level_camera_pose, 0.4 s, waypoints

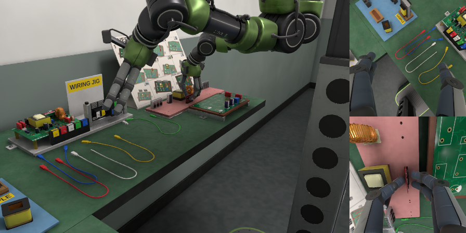R 71 373 1190, 0 100 0, 80 0 -60, 13, tips 0 -15 145, 12 15 147, -12 14 147. L -136 204 629, -48 87 -14, -18 6 98, 126, tips 0 75 145, 12 -74 147, -12 -74 147. Base. Camera 418, 1 37 93, 100 -1 0
R518593547500600500580500440013t500500500i500500500m500500500 L466551407452587486482506598126t500500500i500500500m500500500 B500500500

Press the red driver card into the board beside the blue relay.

R518593547500600500580500440003t500504500i500494500m500495500 L466551407452587486483506598126
